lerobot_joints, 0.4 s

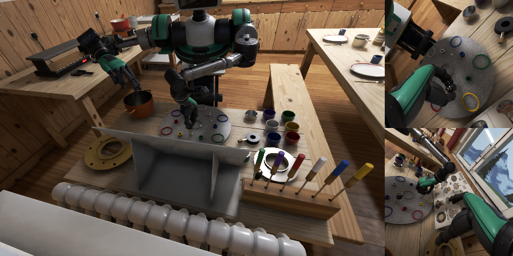R joints 79 76 -42 107 113 -65 -28, 545 -250 944, 14 21 -97, 55 79 25, 96, tips 15 -12 123, 23 106 124, 6 106 125, -10 40 67, -21 39 60. L joints 106 1 -89 55 99 -105 -144, 576 -26 786, 30 -11 -95, 89 -31 32, 20, tips 16 -29 124, 24 -64 125, 7 -65 125, -10 -43 56, -22 -42 51. Torso joints 117. Base. Camera 1123 77 1261, -73 -12 -67, -10 99 -7
{"right_j1.pos": 78.8, "right_j2.pos": 75.9, "right_j3.pos": -42.2, "right_j4.pos": 106.6, "right_j5.pos": 112.9, "right_j6.pos": -64.5, "right_j7.pos": -28.4, "right_grip.pos": 100, "right_thumb_x.pos": 15.1, "right_thumb_y.pos": -12.3, "right_thumb_z.pos": 123.0, "right_index_x.pos": 23.3, "right_index_y.pos": 105.6, "right_index_z.pos": 124.3, "right_middle_x.pos": 6.2, "right_middle_y.pos": 106.3, "right_middle_z.pos": 125.3, "right_ring_x.pos": -10.0, "right_ring_y.pos": 40.2, "right_ring_z.pos": 66.5, "right_little_x.pos": -21.0, "right_little_y.pos": 38.7, "right_little_z.pos": 59.9, "left_j1.pos": 105.7, "left_j2.pos": 1.0, "left_j3.pos": -88.7, "left_j4.pos": 54.8, "left_j5.pos": 98.7, "left_j6.pos": -104.7, "left_j7.pos": -144.3, "left_grip.pos": 21, "left_thumb_x.pos": 16.1, "left_thumb_y.pos": -29.2, "left_thumb_z.pos": 124.2, "left_index_x.pos": 23.9, "left_index_y.pos": -64.2, "left_index_z.pos": 124.6, "left_middle_x.pos": 6.6, "left_middle_y.pos": -64.5, "left_middle_z.pos": 125.1, "left_ring_x.pos": -9.9, "left_ring_y.pos": -42.8, "left_ring_z.pos": 56.0, "left_little_x.pos": -21.8, "left_little_y.pos": -41.8, "left_little_z.pos": 51.0, "t1.pos": 116.6, "forward.pos": 0.0, "left.pos": 0.0, "turn_left.pos": 0.0}

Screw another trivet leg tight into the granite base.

{"right_j1.pos": 78.8, "right_j2.pos": 75.9, "right_j3.pos": -42.2, "right_j4.pos": 106.7, "right_j5.pos": 112.9, "right_j6.pos": -64.5, "right_j7.pos": -28.4, "right_grip.pos": 100, "right_thumb_x.pos": 14.9, "right_thumb_y.pos": -12.0, "right_thumb_z.pos": 123.1, "right_index_x.pos": 23.1, "right_index_y.pos": 105.6, "right_index_z.pos": 124.3, "right_middle_x.pos": 5.9, "right_middle_y.pos": 106.3, "right_middle_z.pos": 125.3, "right_ring_x.pos": -10.1, "right_ring_y.pos": 40.4, "right_ring_z.pos": 66.4, "right_little_x.pos": -20.7, "right_little_y.pos": 38.6, "right_little_z.pos": 60.0, "left_j1.pos": 106.0, "left_j2.pos": 0.6, "left_j3.pos": -89.2, "left_j4.pos": 55.1, "left_j5.pos": 97.7, "left_j6.pos": -105.8, "left_j7.pos": -148.1, "left_grip.pos": 26, "left_thumb_x.pos": 16.0, "left_thumb_y.pos": -26.9, "left_thumb_z.pos": 124.3, "left_index_x.pos": 24.3, "left_index_y.pos": -67.0, "left_index_z.pos": 124.9, "left_middle_x.pos": 6.5, "left_middle_y.pos": -66.9, "left_middle_z.pos": 125.0, "left_ring_x.pos": -10.1, "left_ring_y.pos": -43.1, "left_ring_z.pos": 55.7, "left_little_x.pos": -21.2, "left_little_y.pos": -41.1, "left_little_z.pos": 51.2, "t1.pos": 116.5, "forward.pos": 0.0, "left.pos": 0.0, "turn_left.pos": 0.0}
